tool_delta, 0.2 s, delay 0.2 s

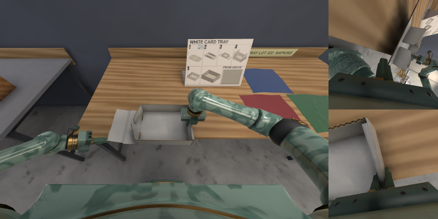R 136 535 284, -1 100 0, 100 1 -1, 10. L -290 544 198, 77 58 27, 55 -82 19, 0. Base. Head 0 54. Camera 571, 0 81 58, 100 0 0

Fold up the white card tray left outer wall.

R500500500500500500499 L502521499499497502500 B500500500
